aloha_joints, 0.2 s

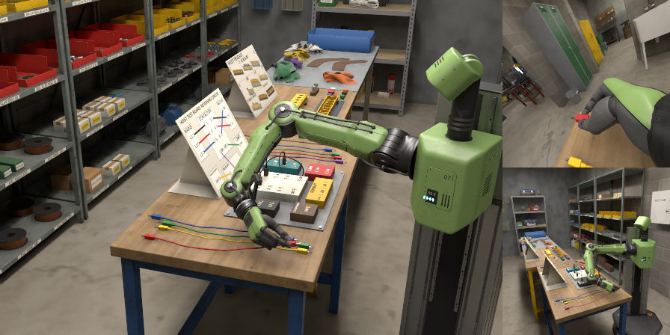R joints -36 101 95 62 130, 375 -303 864, -39 79 -47, 89 45 1, 1, tips 16 35 124, 16 58 126, 6 45 63, -10 43 56. Torso joints 535. Base. Camera 1492 497 1676, -71 -59 -40, -64 76 1
[-0.632, 1.755, 1.654, 1.076, 2.272, 0.01, 0.016, 0.035, 0.124, 0.016, 0.058, 0.126, 0.006, 0.045, 0.063, -0.010, 0.043, 0.056, 0.535, 0.000, 0.000, 0.000]

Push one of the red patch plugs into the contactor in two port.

[-0.623, 1.747, 1.659, 1.086, 2.277, 0.00, 0.017, 0.046, 0.121, 0.018, 0.047, 0.122, 0.006, 0.045, 0.063, -0.010, 0.043, 0.056, 0.538, 0.000, 0.000, 0.000]
